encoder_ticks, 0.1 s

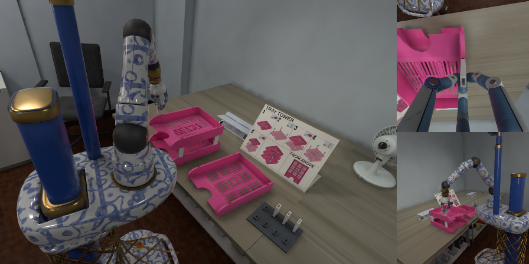R joints -67 31 -1 99 -13 45 7, 308 442 229, 20 3 -98, 38 92 10, 5, tips 0 -11 146, 11 7 146, -7 4 145. Torso joints 572. Base. Camera -45 -612 822, 41 72 -56, 89 -44 10
1290,2400,2033,3170,1897,2558,2131,5,0,-11,146,11,7,146,-7,4,145,572,0,0,2048

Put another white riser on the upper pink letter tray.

1281,2404,2029,3159,1889,2578,2136,0,0,-5,143,4,-2,141,-2,1,143,572,0,0,2048
